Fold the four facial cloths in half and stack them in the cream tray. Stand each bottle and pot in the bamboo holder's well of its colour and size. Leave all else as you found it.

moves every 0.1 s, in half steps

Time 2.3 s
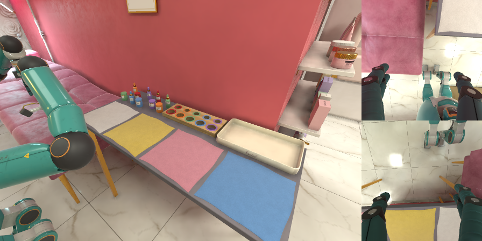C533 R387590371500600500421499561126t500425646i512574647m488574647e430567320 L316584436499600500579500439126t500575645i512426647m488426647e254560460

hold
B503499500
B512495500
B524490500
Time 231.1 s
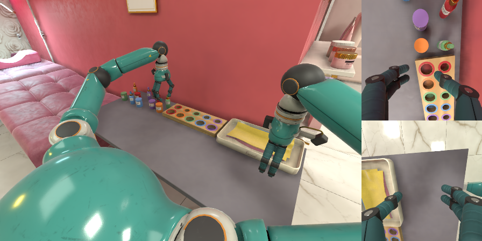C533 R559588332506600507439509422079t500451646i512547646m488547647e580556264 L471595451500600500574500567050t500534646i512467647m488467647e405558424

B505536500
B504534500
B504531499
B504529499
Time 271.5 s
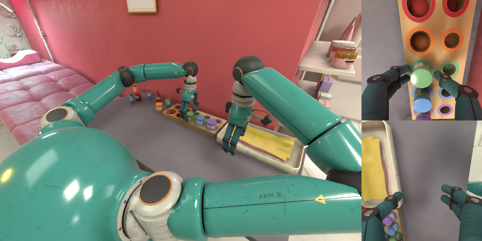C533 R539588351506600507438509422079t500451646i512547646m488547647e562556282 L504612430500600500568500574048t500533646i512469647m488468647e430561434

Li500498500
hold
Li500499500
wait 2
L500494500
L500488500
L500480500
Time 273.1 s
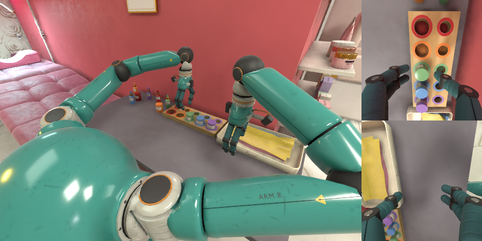C533 R539588351506600507438509422079t500451646i512547646m488547647e562556282 L499598433500600500565500576050t500534646i512467647m488467647e425555435

L453498532500480500500
L455500533500476500500
L454500534499474502500
L452500534499474502500
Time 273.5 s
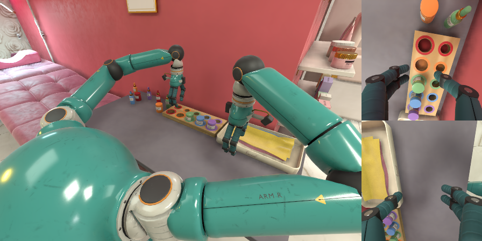C533 R539588351506600507438509422079t500451646i512547646m488547647e562556282 L488597441500600500550500587050t500534646i512467647m488467647e415555438

L453502532500474500500
L455500533500474500500
L454500534500474500500
L455500533500474500500
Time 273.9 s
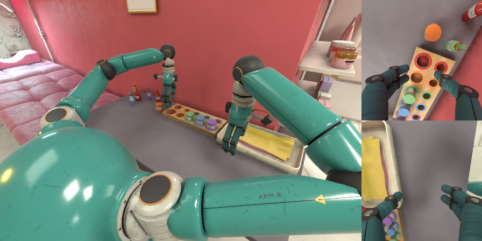C533 R539588351506600507438509422079t500451646i512547646m488547647e562556282 L478597448500600500532500595050t500534646i512467647m488467647e406555441

L455500533500476500500e457492503
L452500534500480500500e459496504
L452500534500484500500e459502504
L455510533499488502500e462506503
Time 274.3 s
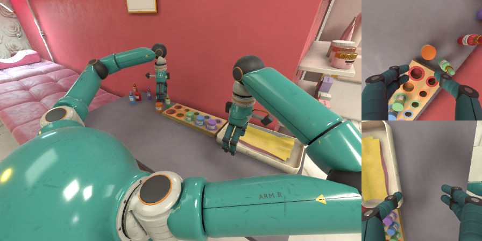C533 R539588351506600507438509422079t500451646i512547646m488547647e562556282 L468597455501600500517500599050t500534646i512467647m488467647e396555442

L461522529
L471534520500498500500
L481542513
L490542507
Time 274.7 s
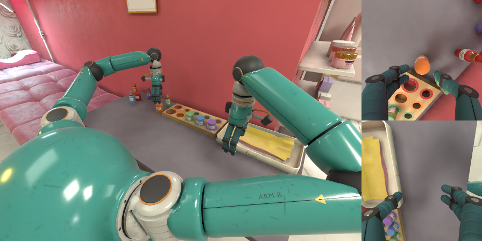C533 R539588351506600507438509422079t500451646i512547646m488547647e562556282 L462604460500600500514500599050t500534646i512467647m488467647e390558442

L499538502
L500532500
L500526500
L500522500
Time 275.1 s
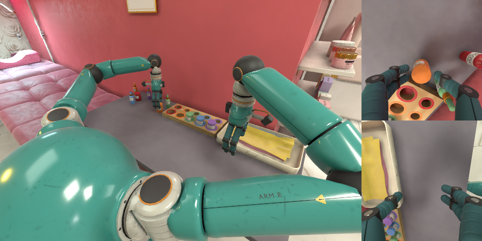C533 R539588351506600507438509422079t500451646i512547646m488547647e562556282 L462611460500600500514500599050t500534646i512467647m488467647e389561443

L500516500
L500508500
hold
hold
Lt500495500i500504500m500505500
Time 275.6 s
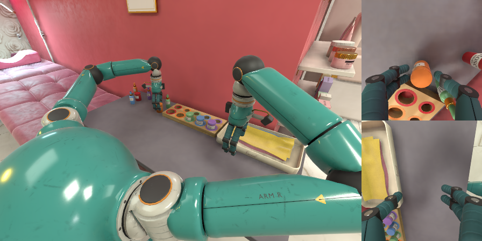C533 R539588351506600507438509422079t500451646i512547646m488547647e562556282 L461613460500600500514500599050t500534646i512467647m488467647e389562443

Lt500494500i500505500
Lt500494500i500505500m500505500
Lt500494500i500505500m500506500
Lt500494500i500505500m500506500
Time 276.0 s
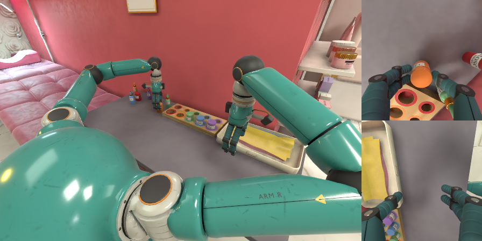C533 R539588351506600507438509422079t500451646i512547646m488547647e562556282 L461613460500600500514500599037t500527646i512472647m488472647e389562443

Lt500499500i500505500m500506500
Li500505500m500501499
Lt500496499i500501500m500502499
Lt500491498i500502499m500504499
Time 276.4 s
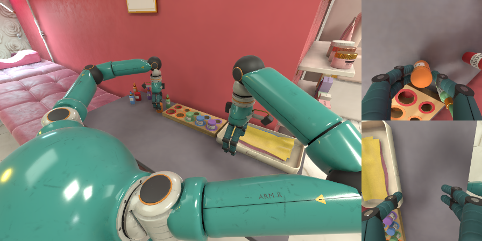C533 R539588351506600507438509422079t500451646i512547646m488547647e562556282 L461613460500600500514500599034t500527646i512476647m488475647e389562443

Lt500488497i500504499m500506499
Lt500492498i500504499
hold
Li500505499
hold
Lm500507498
Lt500492497i500506498
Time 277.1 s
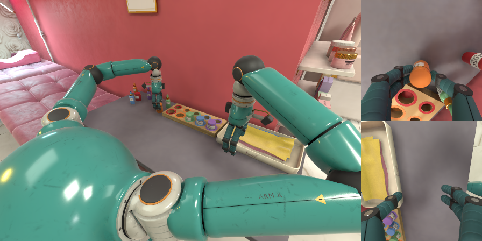C533 R539588351506600507438509422079t500451646i512547646m488547647e562556282 L461613460500600500514500599032t500524646i512475647m488475647e389562443

L501494498
L501488498
L500480500
L500474500
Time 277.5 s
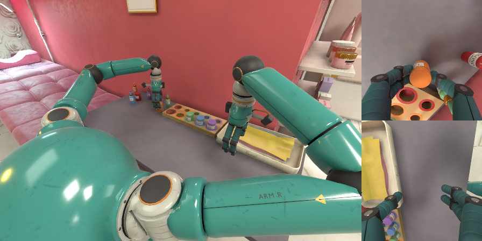C533 R539588351506600507438509422079t500451646i512547646m488547647e562556282 L461611460500600500514500599032t500524645i512475646m488475647e389561443

L502466501t500491497m500508498
L503460499i500506498
L506456496500502500500
L512454492500504500500
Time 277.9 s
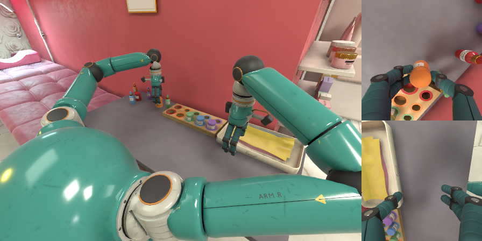C533 R539588351506600507438509422079t500451646i512547646m488547647e562556282 L462603460500600500514500599032t500524645i512475646m488475647e390558443

L523460484500506500500
L531470479500506500500
L538484473499508502500e536484494
L541494472500508500500
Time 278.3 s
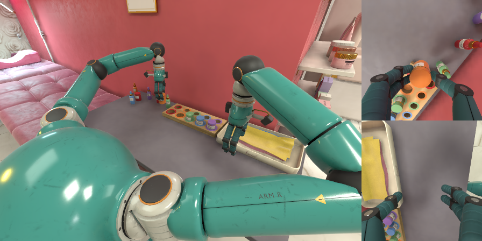C533 R539588351506600507438509422079t500451646i512547646m488547647e562556282 L468596456500600499519501598032t500524645i512475646m488475647e397555442

L541500472502508501500
L543500471500508500500
L543500471500508500500
L542502470500508500500
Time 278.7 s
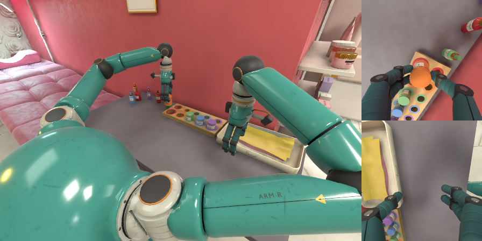C533 R539588351506600507438509422079t500451646i512547646m488547647e562556282 L477596450499600500525501597032t500524645i512475646m488475647e405554440

L542502470501508498500
L541502472501506498500
L540506474500504500500
L540514474500504500500
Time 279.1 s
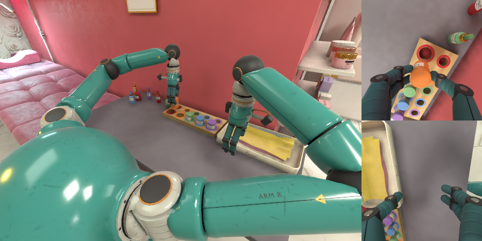C533 R539588351506600507438509422079t500451646i512547646m488547647e562556282 L486597443500600500529500596032t500524645i512475646m488475647e413554439

L531524479
L523530484
L513530490
L506526496
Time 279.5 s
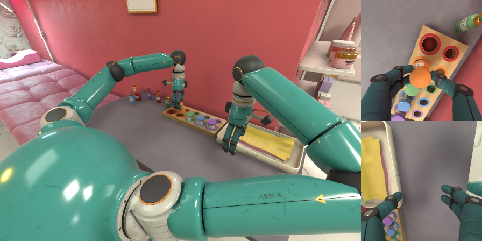C533 R539588351506600507438509422079t500451646i512547646m488547647e562556282 L492603440500600500530500595032t500524645i512475646m488475647e418557438

L503520499
L501514498
L500508500
hold
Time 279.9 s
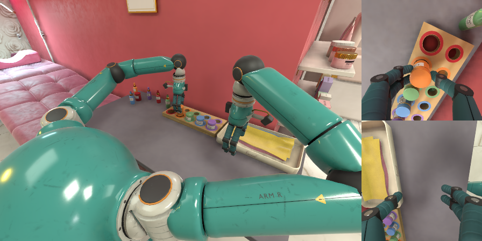C533 R539588351506600507438509422079t500451646i512547646m488547647e562556282 L492606439500600500531500595032t500524645i512475646m488475647e418558439

hold
hold
L500500500
L500502500
L500506500
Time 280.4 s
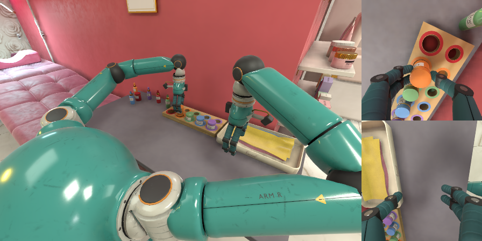C533 R539588351506600507438509422079t500451646i512547646m488547647e562556282 L492607440500600500530500595032t500524645i512475646m488475647e418558439

L500508500
L500508500
L500508500
L500510500
